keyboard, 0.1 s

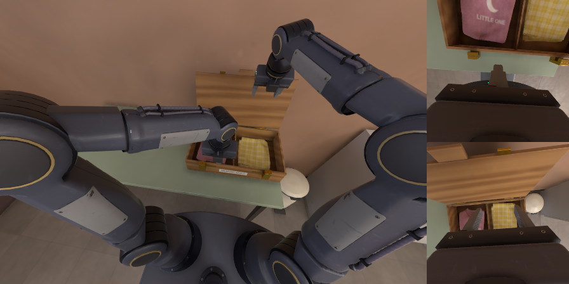R 199 316 490, 7 90 43, 99 0 -16, 72. L 22 475 285, 2 99 12, 99 0 -16, 0. Base. Camera 651, 0 79 62, 100 0 0

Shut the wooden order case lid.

R> a9 r10 w10 i2 z4 L> a19 f1 s1 k1
